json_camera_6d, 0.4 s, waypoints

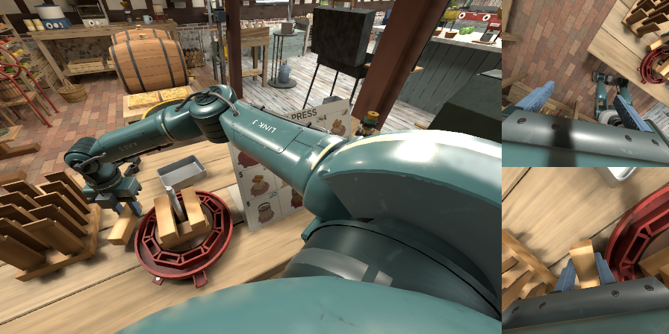R -346 128 557, 0 73 68, 100 -3 3, 34. L -471 133 -55, 0 73 68, 70 -49 52, 110. Base. Head -46 43. Camera 526, 0 -73 -68
{"right": {"position": [-0.346, 0.128, 0.557], "rotation": [-0.042, -0.679, 0.733, 0.999, -0.029, 0.031], "gripper": 0.034}, "left": {"position": [-0.471, 0.133, -0.055], "rotation": [-0.717, -0.475, 0.510, 0.697, -0.489, 0.524], "gripper": 0.110}, "base": [0.000, 0.000, 0.000], "head": [-0.800, 0.749]}

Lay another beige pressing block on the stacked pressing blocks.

{"right": {"position": [-0.320, 0.060, 0.498], "rotation": [0.137, -0.675, 0.725, 0.991, 0.095, -0.099], "gripper": 0.000}, "left": {"position": [-0.471, 0.133, -0.056], "rotation": [-0.717, -0.476, 0.510, 0.697, -0.489, 0.524], "gripper": 0.110}, "base": [0.000, 0.000, 0.000], "head": [-0.800, 0.749]}
